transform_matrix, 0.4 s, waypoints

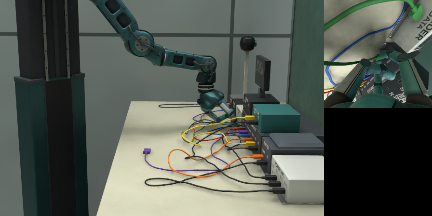R 369 459 29, 54 40 -74, 55 50 67, 24, tips 0 30 107, 12 7 150, -16 9 152. Base. Camera 1367 -895 480, -69 69 -23, 70 71 1
matrix: -0.639 0.552 0.535 0.369 0.768 0.501 0.400 0.459 -0.047 0.667 -0.744 0.029; gripper: 0.024; thumb: 0.000 0.030 0.107; index: 0.012 0.007 0.150; middle: -0.016 0.009 0.152
base: 0.000 0.000 0.000

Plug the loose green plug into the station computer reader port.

matrix: -0.640 0.558 0.528 0.370 0.768 0.500 0.401 0.462 -0.040 0.662 -0.748 0.028; gripper: 0.009; index: -0.002 -0.002 0.142; middle: -0.001 0.000 0.143
